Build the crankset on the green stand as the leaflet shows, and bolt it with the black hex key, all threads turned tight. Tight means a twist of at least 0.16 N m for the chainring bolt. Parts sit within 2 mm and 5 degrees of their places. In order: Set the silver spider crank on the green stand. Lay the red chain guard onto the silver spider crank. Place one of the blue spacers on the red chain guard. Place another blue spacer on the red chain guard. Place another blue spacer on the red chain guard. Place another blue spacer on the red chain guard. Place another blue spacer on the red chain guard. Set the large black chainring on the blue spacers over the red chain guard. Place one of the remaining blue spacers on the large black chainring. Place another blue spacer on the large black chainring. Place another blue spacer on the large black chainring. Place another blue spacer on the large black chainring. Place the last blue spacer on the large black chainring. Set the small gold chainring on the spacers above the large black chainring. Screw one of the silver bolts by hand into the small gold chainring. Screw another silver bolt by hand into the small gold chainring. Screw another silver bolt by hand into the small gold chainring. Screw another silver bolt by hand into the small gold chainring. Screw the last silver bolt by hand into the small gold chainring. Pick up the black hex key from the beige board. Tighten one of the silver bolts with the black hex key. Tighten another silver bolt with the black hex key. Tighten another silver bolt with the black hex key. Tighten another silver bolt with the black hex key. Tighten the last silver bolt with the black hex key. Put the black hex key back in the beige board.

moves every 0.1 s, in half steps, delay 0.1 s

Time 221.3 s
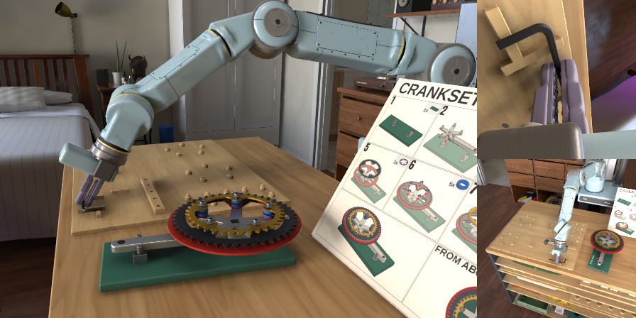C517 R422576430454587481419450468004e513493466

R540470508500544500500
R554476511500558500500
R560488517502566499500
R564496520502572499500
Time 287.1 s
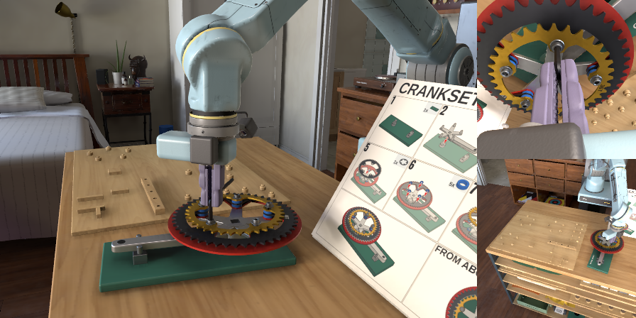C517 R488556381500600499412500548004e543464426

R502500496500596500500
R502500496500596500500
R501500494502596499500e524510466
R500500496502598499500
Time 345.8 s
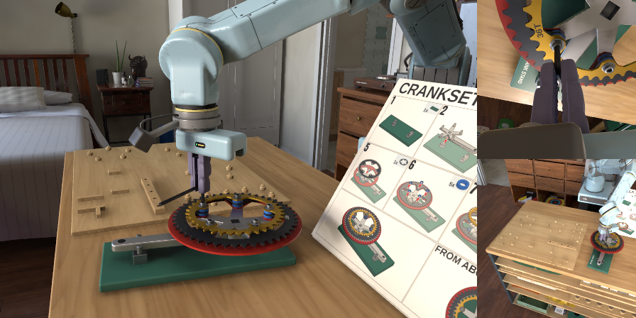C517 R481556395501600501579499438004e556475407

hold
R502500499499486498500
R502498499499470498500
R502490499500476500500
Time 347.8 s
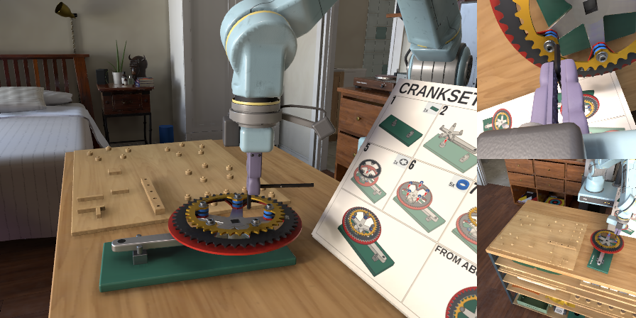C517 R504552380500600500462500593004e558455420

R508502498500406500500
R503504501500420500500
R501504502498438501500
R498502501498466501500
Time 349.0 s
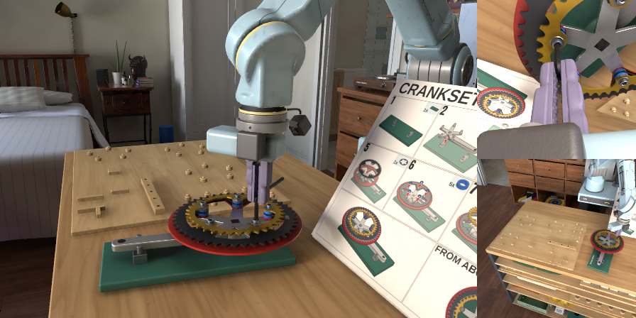C517 R504555381500600499412500548004e552455425

R500508500
R500506500500506500500
R500502500500514500500
R502500499500532500500
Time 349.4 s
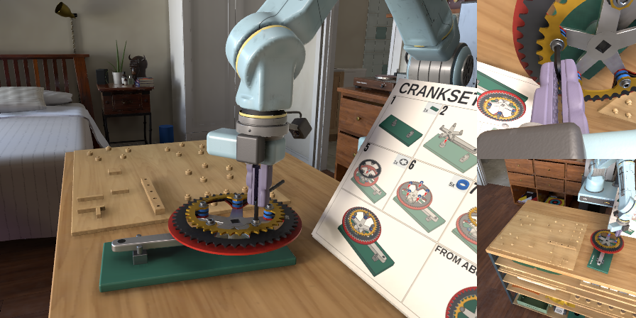C517 R504555380500600499415500552004e553455425

R501500497500550500500
R502500496502574499500
R501500494502592499500
R501500494500598500500
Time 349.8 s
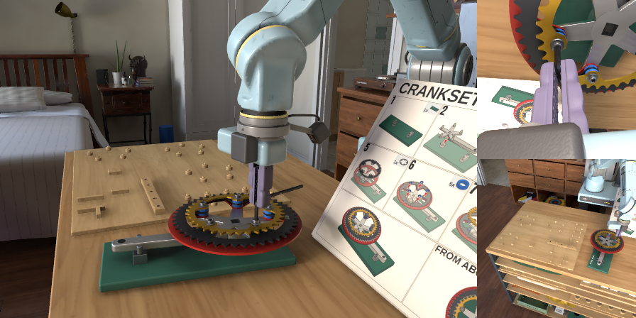C517 R504555380500600500453500588004e557456420

R499500494500600500500
R499500494500602500500
R497500495500600500500
R495500496500602500500
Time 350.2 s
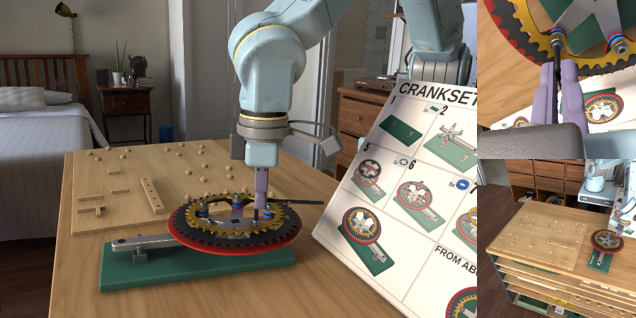C517 R504555379499600501526499596004e562459413

R495500496500602500500
R493500497500602500500
R494500499500600500500
R494500499500600500500
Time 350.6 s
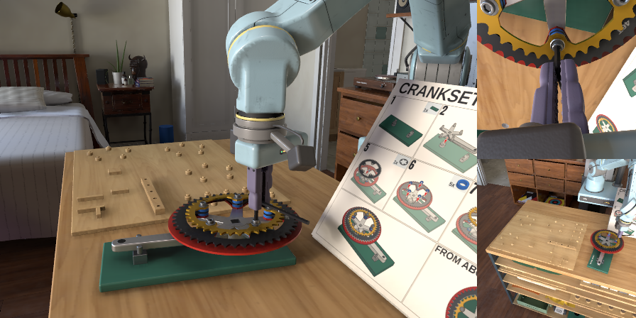C517 R503555378501600501586499552004e567463407

R494500501500602500500e524528471
R494500501501602502500
R495500503501602502500
R495500503501602502500
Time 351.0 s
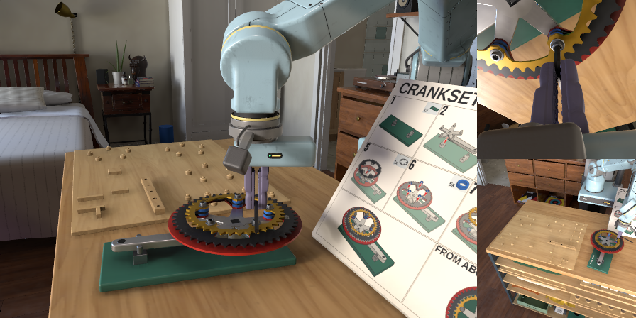C517 R502555378502600501597499477004e571469401

R496500505500598500500
R498500504499580503500
R499498503499558503500
R499492503
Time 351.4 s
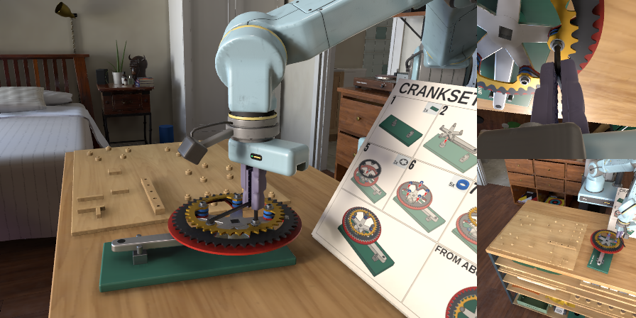C517 R501555379501600500567499426004e575474397

R500484500500498500500
R501482497500470500500
R501486494500448500500
R501496497500426500500
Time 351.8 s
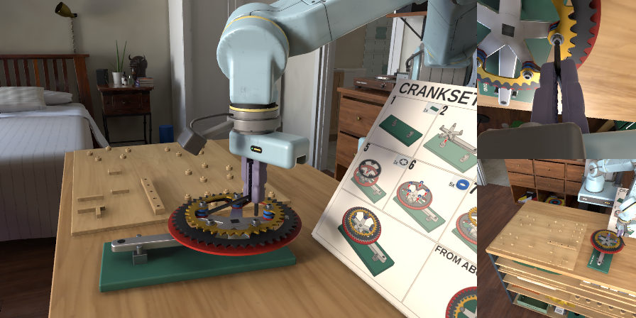C517 R501552379501600500579500439004e574471399

R503498498500410500500
R505498497502402499500
R505500497502402499500
R503500498500400500500
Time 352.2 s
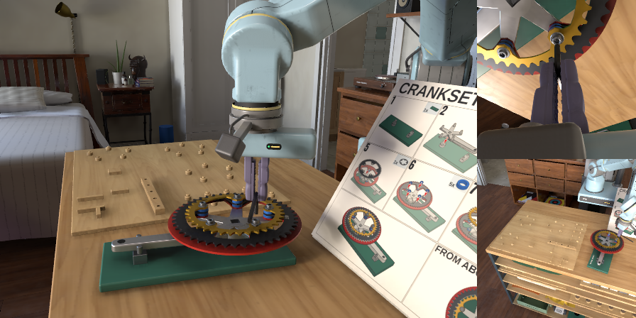C517 R502552378501600501600499505004e570465404

R504500500499400498500
R504498500500402500500
R506500501500400500500
R507498503500400500500
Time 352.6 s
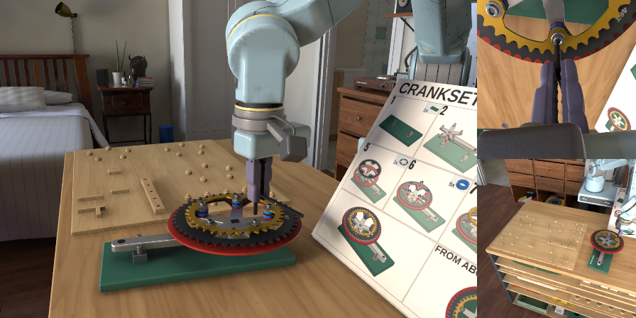C517 R503552378500600501570499572004e566460410

R505500504500400500500
R504500502500402500500
R502500503500400500500
R501500506500402500500
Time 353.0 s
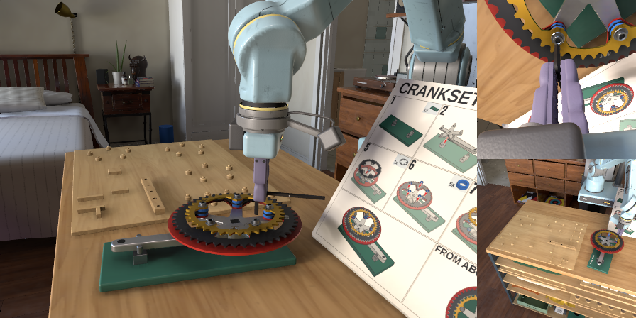C517 R504552379500600500502500600004e561456417

R501500506500400500500
R501500506500400500500
R499498506500402500500e480492524
R498498504500402500500
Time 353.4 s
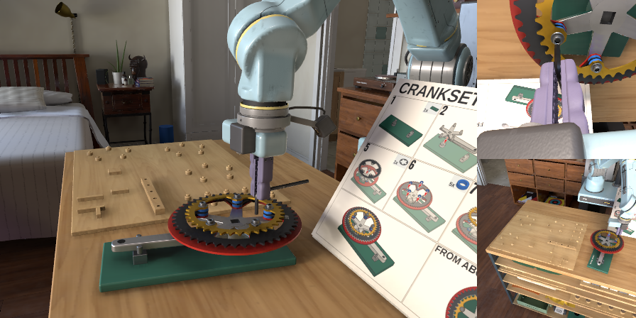C517 R504552380500600500433500574004e556454423

R498500504500402500500
R496502505498400501500
R496500505498400501500
R497500502500402500500
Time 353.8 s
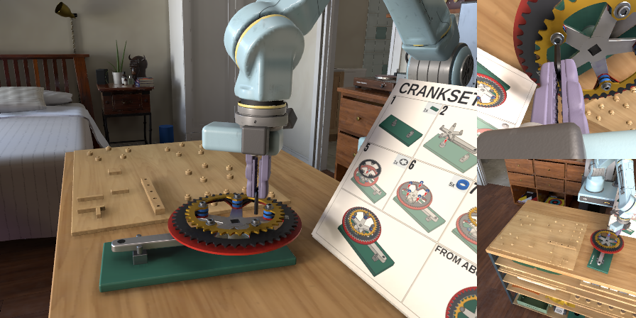C517 R503552381500600499400500508004e550454429

R496500500500402500500
R494500501500400500500
R494498501500398500500
R494500499500400500500
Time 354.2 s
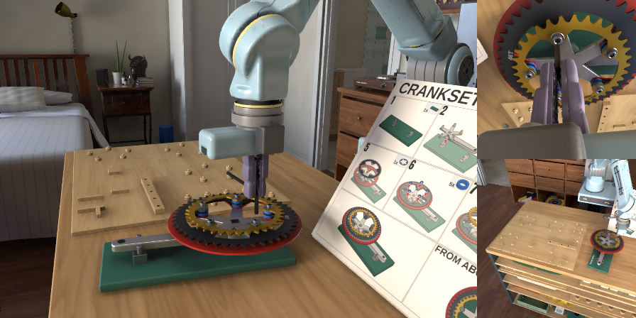C517 R502552381501600499422500438004e544456435

R496502498500404500500
R496500498500420500500
R496498498499438498500
R499500498499466498500
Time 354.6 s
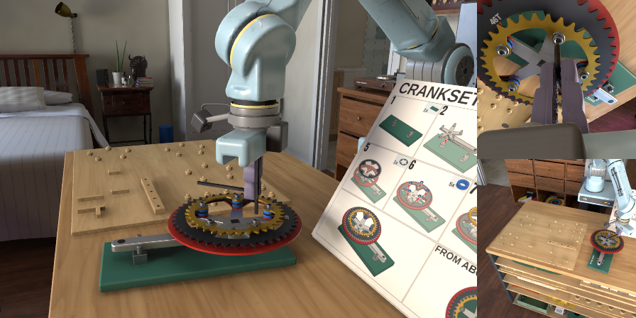C517 R501552381502600499474500403004e539458438

R500502500
hold
hold
R500508500500502500500
R500514500500504500500
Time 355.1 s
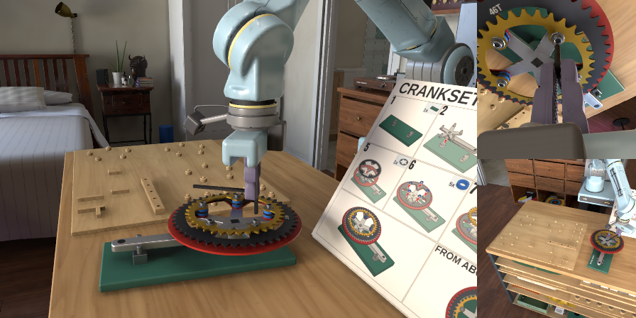C517 R502553380502600499475500403004e539459438

R502516499
R502512499501502502500
R500506500501506502500
R500502500500514500500
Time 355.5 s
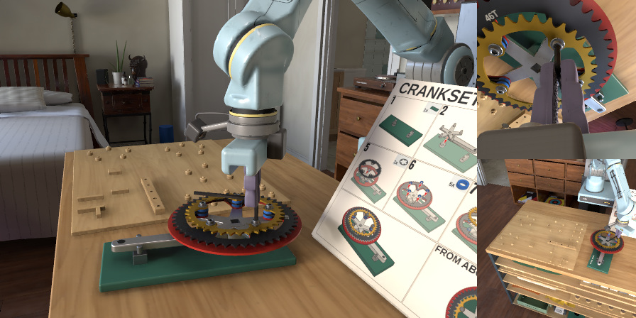C517 R502556380502600500473500404004e539460437

R501500502500530500500
R501498502500550500500
R504498502500574500500
R504500502500590500500
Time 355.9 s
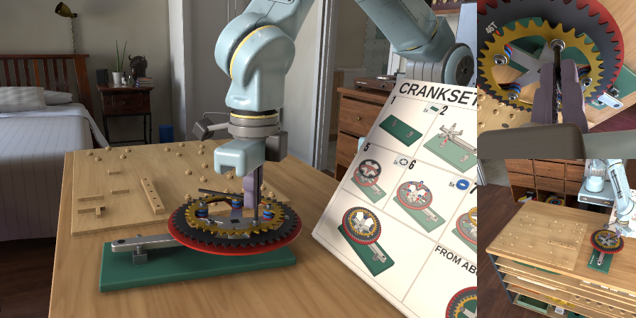C517 R502556381502600499447500415004e541458436

R506500501501598502500
R506498501501600502500
R504500500500600500500
R504500500500598500500
